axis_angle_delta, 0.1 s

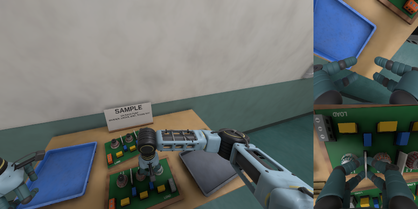R 366 -24 52, 0 0 -100, -7 100 0, 0, tips 19 -7 129, 19 7 130, -19 8 130, -19 -6 130. L 319 358 175, 0 0 -100, -82 -57 0, 30, tips 19 23 109, 19 -23 109, -19 -23 109, -19 23 109. Base. Camera 139 -15 591, 80 -15 -58, -19 -98 0

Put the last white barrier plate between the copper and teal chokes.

right position: 0.0 0.0 -0.7; rotation: -0.18 -0.98 0.12 0.1; thumb: 0.0 1.7 -0.9; index: 0.0 -2.7 -1.8; middle: 0.0 -2.8 -1.8; ring: 0.0 2.8 -1.8
left position: 0.0 0.0 0.0; rotation: 0.95 0.33 0.00 0.1; gripper: 3.0; thumb: 0.0 0.0 0.0; index: 0.0 0.0 0.0; middle: 0.0 0.0 -0.1; ring: 0.0 0.0 -0.1
base: 0.0 0.0 0.0
